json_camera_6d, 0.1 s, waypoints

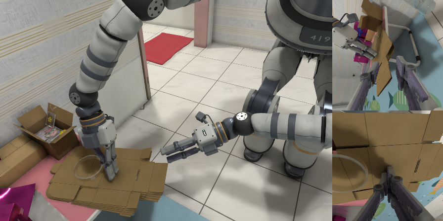R -156 172 631, 21 92 32, 95 -12 -28, 0. L 10 125 666, -91 38 17, 34 43 84, 36. Camera 817, -7 -77 -63
{"right": {"position": [-0.156, 0.172, 0.631], "rotation": [0.220, -0.366, 0.904, 0.952, -0.123, -0.281], "gripper": 0.000}, "left": {"position": [0.010, 0.125, 0.666], "rotation": [-0.248, -0.820, 0.517, 0.337, 0.427, 0.839], "gripper": 0.036}}

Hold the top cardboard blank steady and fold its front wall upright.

{"right": {"position": [-0.156, 0.174, 0.633], "rotation": [0.227, -0.371, 0.901, 0.952, -0.110, -0.285], "gripper": 0.000}, "left": {"position": [0.005, 0.131, 0.666], "rotation": [-0.241, -0.820, 0.519, 0.342, 0.428, 0.836], "gripper": 0.036}}
